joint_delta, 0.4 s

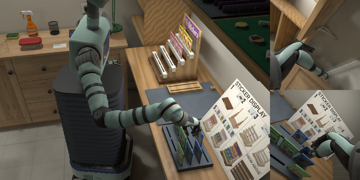R joints 32 66 6 79 102 -89 8, 539 -502 1012, 7 3 -100, 96 28 8, 10, tips 12 28 105, 18 50 106, 4 51 106. L joints -45 51 -49 112 -57 -99 169, 65 375 729, 47 33 -82, -67 -47 -57, 81, tips 13 10 103, 18 -89 104, 3 -90 105. Torso joints 252. Base. Camera 385 -1281 1844, -8 78 -62, 100 9 -1

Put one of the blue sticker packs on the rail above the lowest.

R498482511425490519412499t500500500i500501500m500499500 B500500500
